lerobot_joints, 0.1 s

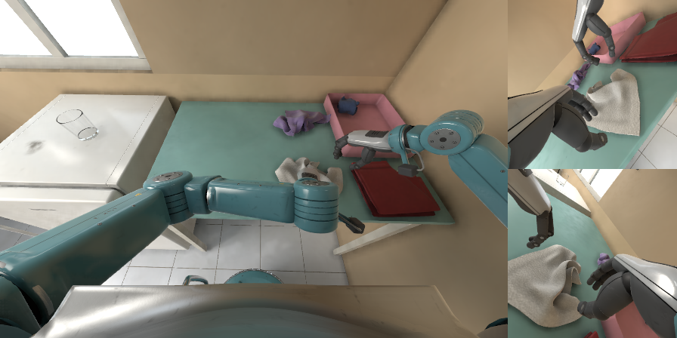R joints 26 59 -16 119 69 -67 -4, 463 -278 928, 5 4 -100, 78 62 6, 36, tips 15 22 124, 21 72 125, 4 72 125. L joints 60 -8 -84 106 13 -106 79, 363 -137 899, 6 -1 -100, -97 24 -6, 36, tips 15 -21 124, 21 -72 125, 4 -72 125. Torso joints 289. Base. Head 0 55. Camera 147 0 1334, 57 0 -82, 0 -100 0
{"right_j1.pos": 26.1, "right_j2.pos": 59.1, "right_j3.pos": -15.9, "right_j4.pos": 119.4, "right_j5.pos": 68.7, "right_j6.pos": -67.3, "right_j7.pos": -3.7, "right_grip.pos": 37, "right_thumb_x.pos": 15.0, "right_thumb_y.pos": 21.8, "right_thumb_z.pos": 124.2, "right_index_x.pos": 21.1, "right_index_y.pos": 72.2, "right_index_z.pos": 125.4, "right_middle_x.pos": 4.0, "right_middle_y.pos": 72.4, "right_middle_z.pos": 125.1, "left_j1.pos": 60.4, "left_j2.pos": -8.2, "left_j3.pos": -84.0, "left_j4.pos": 106.0, "left_j5.pos": 12.9, "left_j6.pos": -106.1, "left_j7.pos": 78.8, "left_grip.pos": 38, "left_thumb_x.pos": 15.2, "left_thumb_y.pos": -21.1, "left_thumb_z.pos": 124.1, "left_index_x.pos": 21.4, "left_index_y.pos": -72.3, "left_index_z.pos": 125.3, "left_middle_x.pos": 3.7, "left_middle_y.pos": -72.4, "left_middle_z.pos": 124.9, "t1.pos": 289.3, "forward.pos": 0.0, "left.pos": 0.0, "turn_left.pos": 0.0, "pan.pos": 0.0, "tilt.pos": 54.9}

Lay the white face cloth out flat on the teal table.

{"right_j1.pos": 23.4, "right_j2.pos": 60.5, "right_j3.pos": -14.7, "right_j4.pos": 120.8, "right_j5.pos": 66.3, "right_j6.pos": -66.5, "right_j7.pos": 0.3, "right_grip.pos": 37, "right_thumb_x.pos": 15.2, "right_thumb_y.pos": 21.7, "right_thumb_z.pos": 124.2, "right_index_x.pos": 21.0, "right_index_y.pos": 72.3, "right_index_z.pos": 125.4, "right_middle_x.pos": 4.1, "right_middle_y.pos": 72.5, "right_middle_z.pos": 125.1, "left_j1.pos": 61.8, "left_j2.pos": -13.6, "left_j3.pos": -88.8, "left_j4.pos": 96.2, "left_j5.pos": 15.8, "left_j6.pos": -101.5, "left_j7.pos": 84.9, "left_grip.pos": 38, "left_thumb_x.pos": 15.3, "left_thumb_y.pos": -20.8, "left_thumb_z.pos": 124.1, "left_index_x.pos": 21.4, "left_index_y.pos": -72.4, "left_index_z.pos": 125.2, "left_middle_x.pos": 3.7, "left_middle_y.pos": -72.5, "left_middle_z.pos": 124.9, "t1.pos": 289.4, "forward.pos": 0.2, "left.pos": 0.0, "turn_left.pos": 0.0, "pan.pos": 0.0, "tilt.pos": 54.9}
